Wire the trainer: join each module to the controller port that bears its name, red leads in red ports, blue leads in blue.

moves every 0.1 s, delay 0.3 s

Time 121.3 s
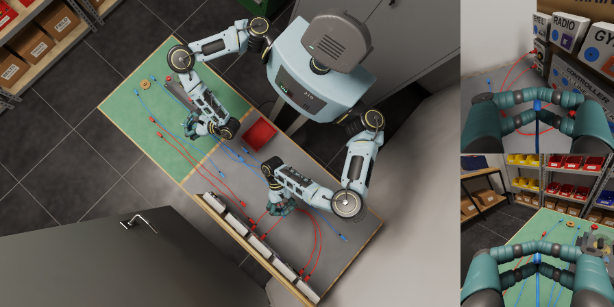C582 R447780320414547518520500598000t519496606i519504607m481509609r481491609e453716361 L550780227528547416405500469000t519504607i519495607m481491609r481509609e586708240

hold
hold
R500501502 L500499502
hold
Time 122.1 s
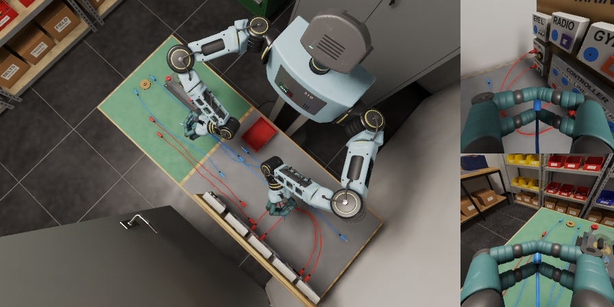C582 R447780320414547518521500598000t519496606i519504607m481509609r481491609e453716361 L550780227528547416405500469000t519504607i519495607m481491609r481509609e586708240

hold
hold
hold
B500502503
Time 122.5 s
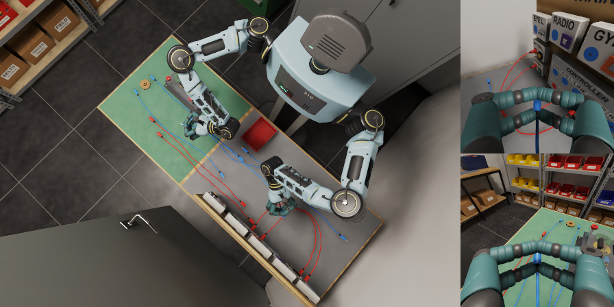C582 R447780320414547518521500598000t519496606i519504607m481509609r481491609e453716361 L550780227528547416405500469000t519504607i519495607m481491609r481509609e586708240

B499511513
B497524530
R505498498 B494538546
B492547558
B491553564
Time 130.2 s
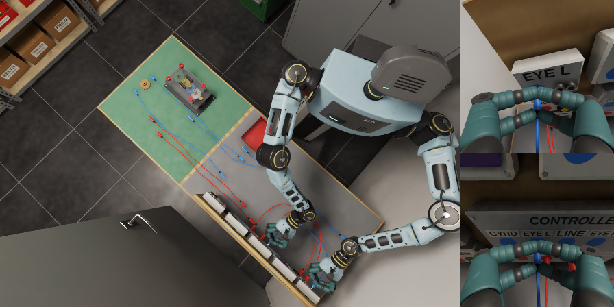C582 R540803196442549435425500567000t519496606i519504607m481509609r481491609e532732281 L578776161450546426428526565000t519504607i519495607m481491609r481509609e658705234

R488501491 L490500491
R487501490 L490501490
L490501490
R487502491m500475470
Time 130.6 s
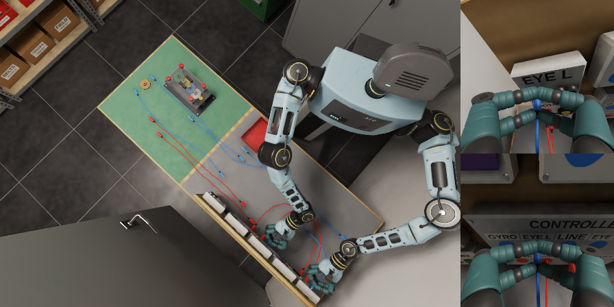C582 R539803195442549435425500566000t519496606i519504607m481509609r481491609e533733281 L577776160450546427428526565000t519504607i519495607m481491609r481509609e655706234

hold
hold
hold
R491501495t500514486i500479475m500476471r500525470 L493501494t500486485i500521475m500524471r500475471
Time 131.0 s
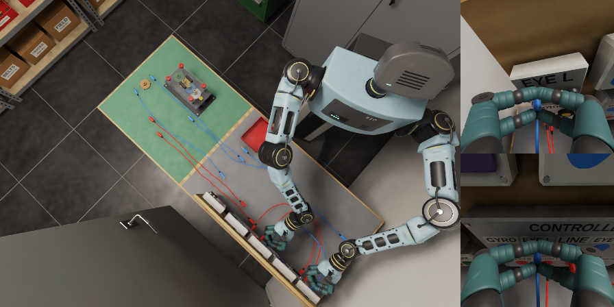C582 R538803194443550435425500566000t519496606i519504607m481509609r481491609e533733281 L576776159450546427428526565000t519504607i519495607m481491609r481509609e653706234

R492501497t500508492i500486485m500482482r500518481 L495501496t500492492i500514485m500518482r500482482
R494501499t500497500i500500497m500496495r500504495 L496501498t500504499i500500497m500504495r500496495
R496501501t500490503i500510502m500505500r500495500 L498500500t500510502i500490502m500495500r500505500
R500499505m500507501r500494501 L502498504t500509502m500493501r500507501
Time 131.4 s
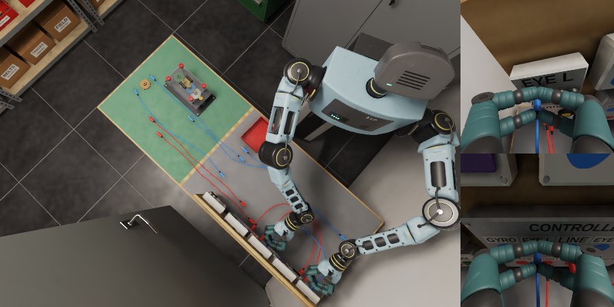C582 R538803194442550435425500566000t519496606i519504607m481509609r481491609e533733281 L576776159450546426428526565000t519504607i519495607m481491609r481509609e653706234

R505495511t500493502m500508502r500493502 L507494510m500493503r500507503
R512488518i500504501m500504501 L514488517t500503501m500494503
R520482524t500499500m500501501r500497502 L520482524m500499501r500501501
R527474530r500500501e495481497 L527475531
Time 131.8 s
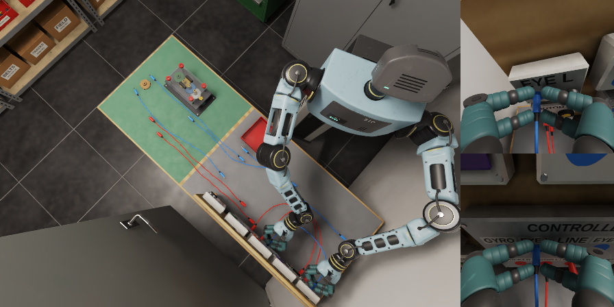C582 R537804194442550435425500567009t519487609i519512608m481513608r481487608e532733281 L576777159450546427428526565009t519513608i519488608m481487608r481513608e654705234

R529470535t500494500i500507500m500506500r500495500e495478497 L532471535500499500500t500506500i500493500m500495499r500505499
R522469537500503500500t500491500i500510500m500509500r500492499 L532472535500495501500t500509501i500490501m500492500r500509500
R511471537500505500500 L531477533500491502500t500508500i500492500
R495476535500508500500r500496500 L527486528500485503500i500495500r500505500
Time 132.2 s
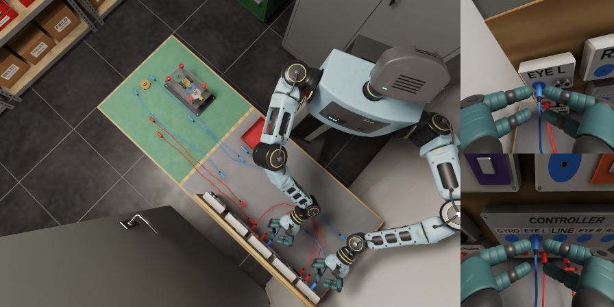C582 R544797202442549435425500566013t519485609i519515609m481515609r481483610e529728281 L583770167450545426428526565014t519515609i519485609m481484609r481516610e663699235

R481481533500511501500 L525493524501480504500
R473484532500512501500 L523499521501477504500
R471485532500513501500 L523500520500476504500
R471485532500513501500 L523501521500476504500
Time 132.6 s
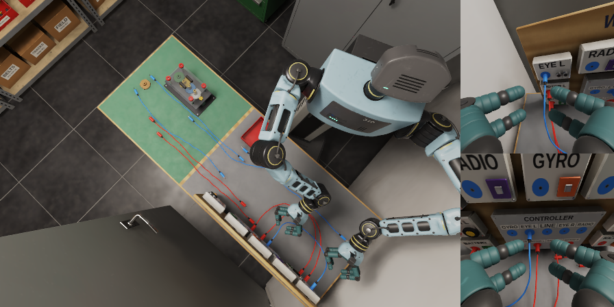C582 R547788214439549438429501570031t519476609i519524609m481524609r481476609e526721281 L594763177458544421420524556032t519524609i519476609m481477609r481524609e674692239

R471485532500513501500 L524501522500475504500
R471485532500513501500 L525501522500475505500
R470485532500513501500 L524501522500475505500
R470485532500513501500 L524501521500475504500
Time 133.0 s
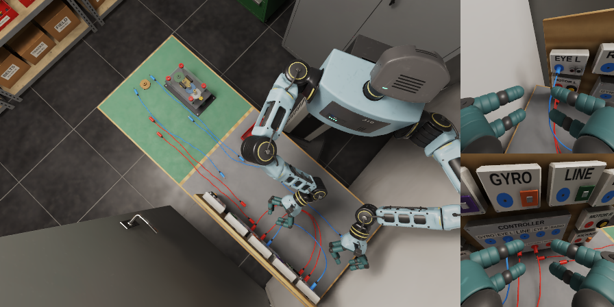C582 R538783225431549447439500580032t519476609i519524609m481524609r481476609e519717284 L602763184478543412407519532032t519524609i519476609m481476609r481524609e674691240

R471485532500513501500 L524502522500475504500
R471485531500513501500 L524502522500475504500
R471485531500513501500 L524501523500475504500
R471485532500513501500e482488516 L524501523500475504500
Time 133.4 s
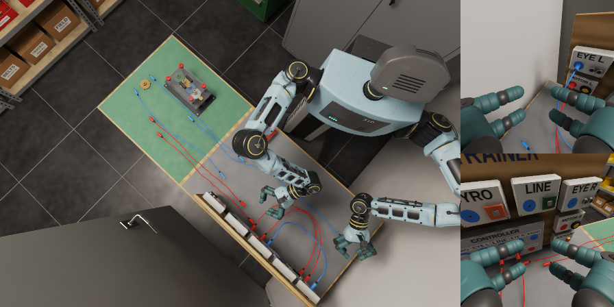C582 R527778235423548457451500587032t519476609i519524609m481524609r481476609e511714288 L611764191501542409401513505033t519524609i519476609m481476609r481524609e671693238

R471485532500513501500e485483515 L525501523500475505500
R472485532500513501500e487478515 L525502523500475505500e496514495
R472485532500513501500e488476516 L525502523500475504500
R473485531500513501500e488479517 L524502523500476504500
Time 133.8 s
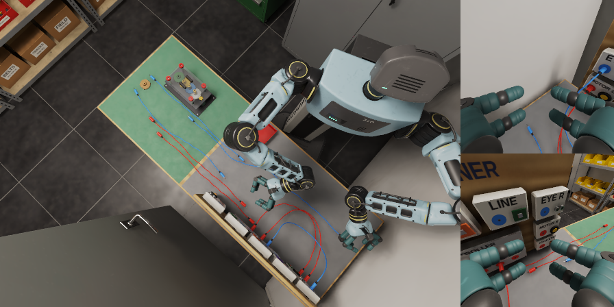C582 R517773246418547468464500593032t519476609i519524609m481524609r481476609e504711294 L620764198524543413403508477033t519524609i519476609m481476609r481524609e668695237

R474486529500513501500 L523502522500477504500
R480489524500510500500 L518501518500482503500
R486492518500507500500 L513501513500487502500e495501500
R492495511 L508500508500492501500
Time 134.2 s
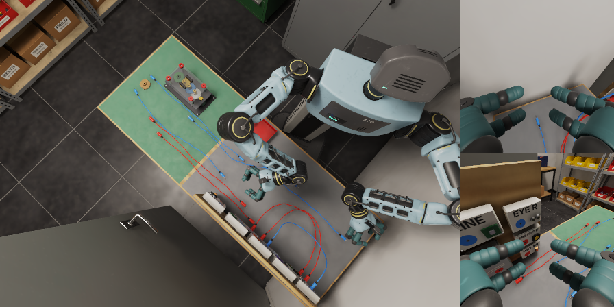C582 R508768256414547480478500597032t519476609i519524609m481524609r481476609e499704300 L628765206545545423413502451033t519524609i519476609m481476609r481524609e667699236

hold
hold
L501500501
R501500501500501500500
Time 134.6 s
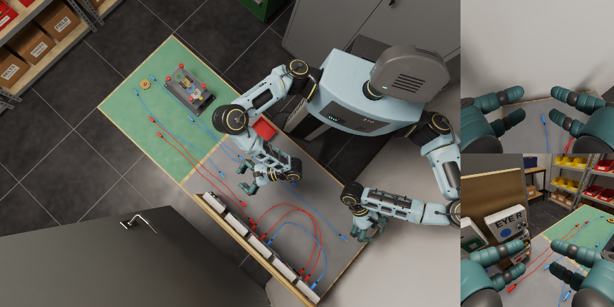C582 R503766262413547487485500599032t519476609i519524609m481524609r481476609e495702305 L632765210554547430421500439033t519524609i519476609m481476609r481524609e667700235

hold
hold
hold
hold
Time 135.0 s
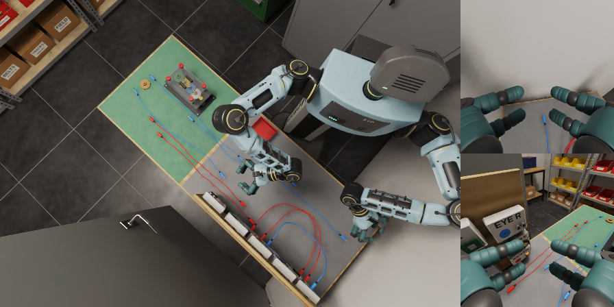C582 R503766262413547487486500599032t519476609i519524609m481524609r481476609e495702305 L633765210555547431421500438033t519524609i519476609m481476609r481524609e667700235

R501499500 L501500501
hold
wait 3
B500498498
B501491494
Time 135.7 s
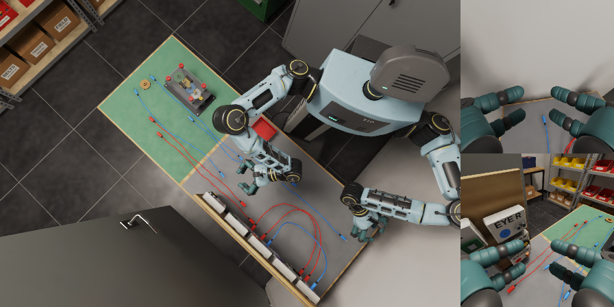C582 R503766262413547488486500599032t519476609i519524609m481524609r481476609e495702305 L633766210555547431421500438033t519524609i519476609m481476609r481524609e667700235

B502480488
R496501502500500500500 B503470482
B504461475
B504453470
R498500503 L498499502 B504446466
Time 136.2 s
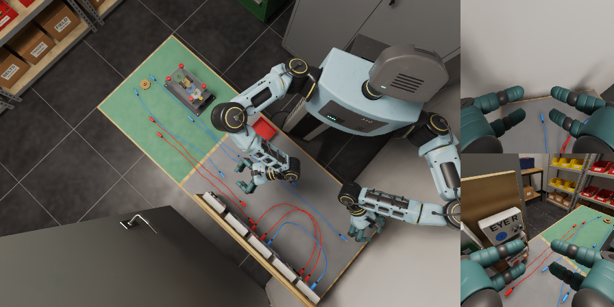C582 R499765264412546489488500599032t519476609i519524609m481524609r481476609e491702308 L628766210553547430420500440033t519524609i519476609m481476609r481524609e661700235

B504442463
B505439461
B505438461
B505438461
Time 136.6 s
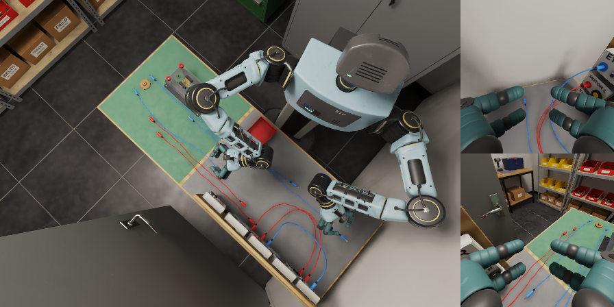C582 R473766281412547497497500600032t519476609i519524609m481524609r481476609e470702325 L596766215547547425415500447033t519524609i519476609m481476609r481524609e633700238

R500500501 B504440462
B504445465
B504451469
B504458473
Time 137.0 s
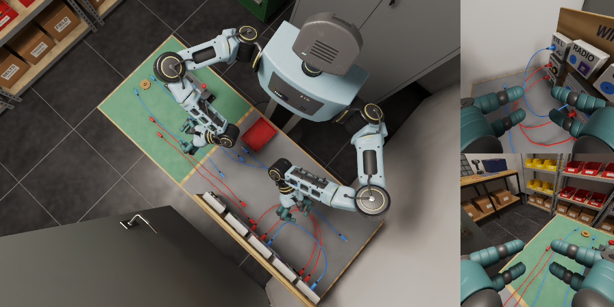C582 R441766306412547507508500600032t519476609i519524609m481524609r481476609e444702350 L557766227538547420410500457033t519524609i519476609m481476609r481524609e596700244

B503466479
B502476485
B501486491
hold
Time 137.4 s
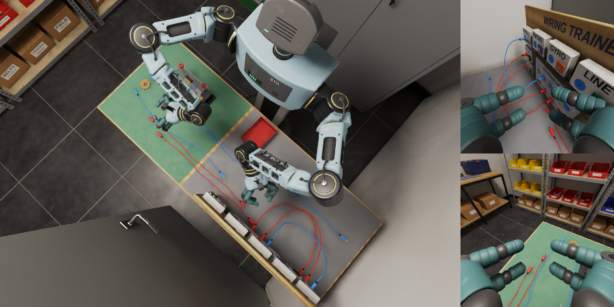C582 R417766330413547516518500598032t519476609i519524609m481524609r481476609e424702372 L524765240530546417406500466033t519524609i519476609m481476609r481524609e566700253

hold
hold
hold
hold
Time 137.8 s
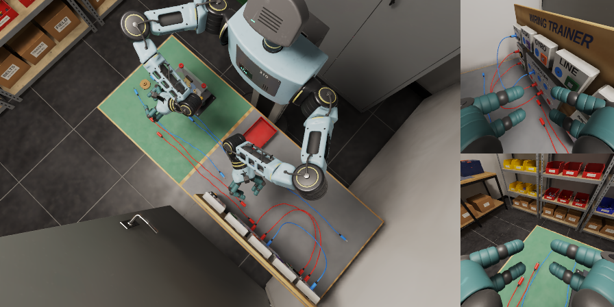C582 R411766338414547518521500598032t519476609i519524609m481524609r481476609e419702380 L515765245528546416405500469033t519524609i519476609m481476609r481524609e556700256

hold
hold
hold
hold
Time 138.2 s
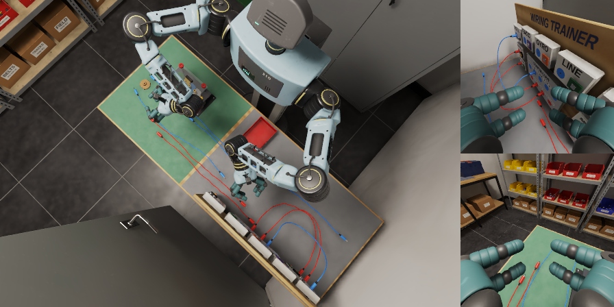C582 R412766337413546519521500598032t519476609i519524609m481524609r481476609e419702380 L516766244528547416405500469033t519524609i519476609m481476609r481524609e556700256

hold
hold
hold
R498509501500502500500 L500507503500497499500t500502502i500498501m500498501r500502501
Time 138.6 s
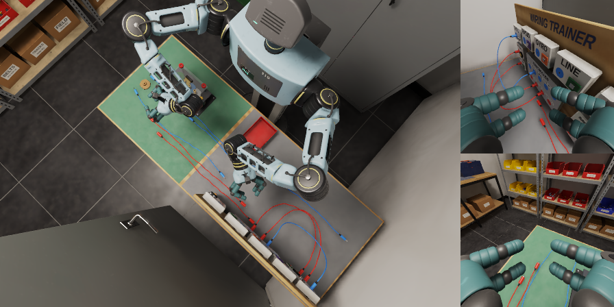C582 R411766337413547519521500598032t519476609i519524609m481524609r481476609e419702380 L516766244528547416405500469033t519524609i519476609m481476609r481524609e556700256

R496519500500503500500 L499517504501494499500t500513512i500485513m500485513r500515513
R493533499500505500500 L497530506502491498500t500520521i500482521m500481521r500518521e476518503
R490544499500507500500 L495540507503488497500t500514518e467521507
R488552499500509500500 L494547509503485496500t500508509i500490510m500489510r500510510e462528510
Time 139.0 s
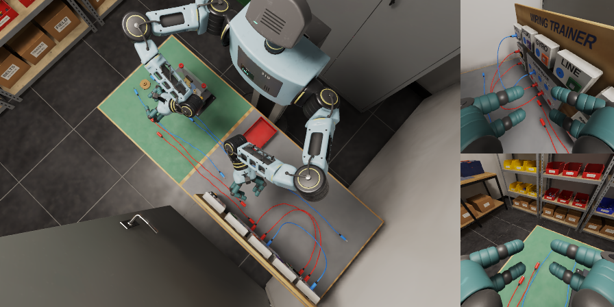C582 R411766337414547519521500598032t519476609i519524609m481524609r481476609e419702380 L516766244529547416405500468033t519525609i519475609m481476610r481525609e556701256

R487557499499510500500 L494551510503484496500t500503503e465535511
R488558499499510500500e504525489 L495553511503483496500i500497502r500503502e468541513
R488559499499509499500e510541483 L496554511503483496500
R489559499499509499500e513542482 L496553511503484496500
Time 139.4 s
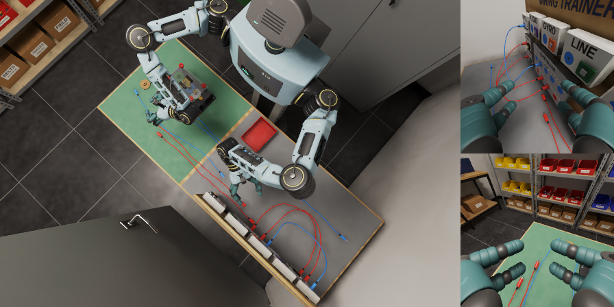C582 R408780337415546526529499596032t519476609i519524609m481524609r481476609e420710375 L514778246541547422411505456070t519543630i519457629m481457630r481543629e546708258

R488559499500509500500 L495553511503484497500
R488557500499508500500 L497551508503486497500
R488553501499507499500 L500549505503488498500
R489546503499505499500 L504543502502492499500
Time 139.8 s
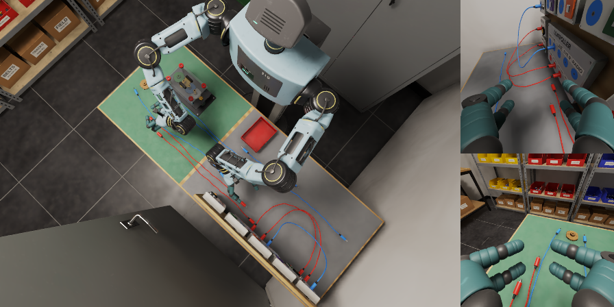C582 R403800336419546536541500591032t519476609i519524609m481524609r481476609e423724368 L513797250559547434422511438075t519545631i519454631m481454631r481546631e535723263

R490538504 L506537499501495500500
R493527504e510525502 L506526498
R495518503e507518504 L505517498
R498509502e503511504 L504509499
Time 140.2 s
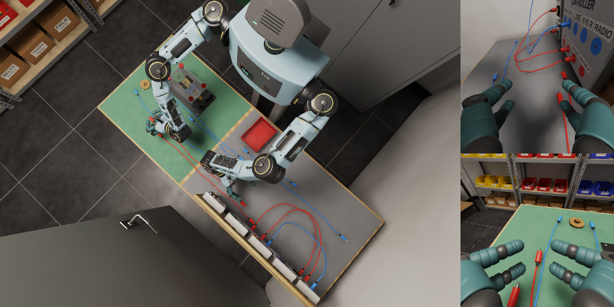C582 R399819337423546544549500587032t519476609i519524609m481524609r481476609e429737364 L512814252570546446433516427075t519545631i519454631m481454631r481546631e530737271

hold
hold
L501499500
hold
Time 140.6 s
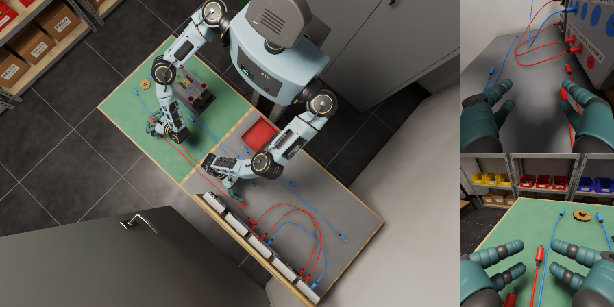C582 R396827337424547544550500587032t519476609i519524609m481524609r481476609e432744364 L514821251571546447435516426075t519545631i519454631m481454631r481546631e529743274

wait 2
L500505494
L499512488
L498517485
L497518485
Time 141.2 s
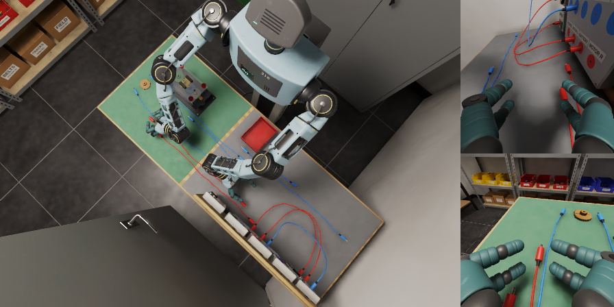C582 R396827338423547544550500587032t519476609i519524609m481524609r481476609e432744365 L514822251571546447434516426075t519545631i519454631m481454631r481546631e530743274

L499516490
L500514495
L502510500
L505506504
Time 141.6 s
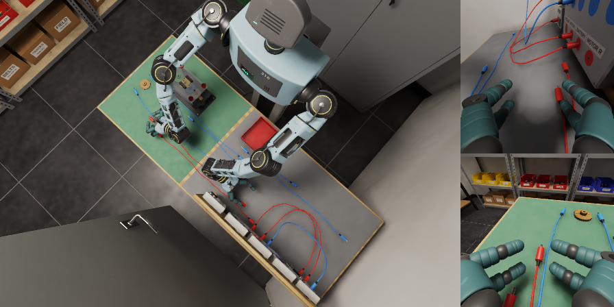C582 R396827337423547544550500587032t519476609i519524609m481524609r481476609e432744365 L513827246571546447435516426075t519545631i519454631m481454631r481546631e528747277

L511503511
L515501516
L515498516
L511495511t500497497i500504496m500505495r500495497
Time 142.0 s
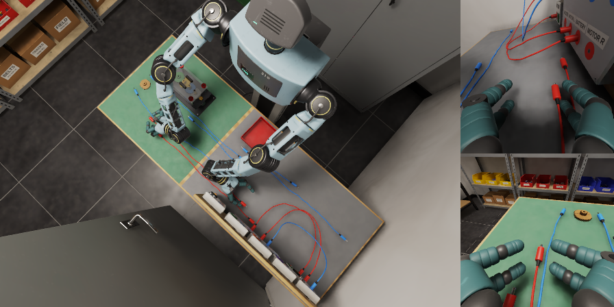C582 R396827338423547544550500587032t519476609i519524609m481524609r481476609e432744365 L513831245571546447435516426075t519545631i519454631m481454631r481546631e528751281

L505491503500502501500t500488486i500513484m500515484r500487486
L499488495498505502500t500484482i500516482m500516482r500483482
L493489488495510505500t500487485i500513485m500513485r500486484
L490493483493513508500t500491490i500509490m500509490r500490489
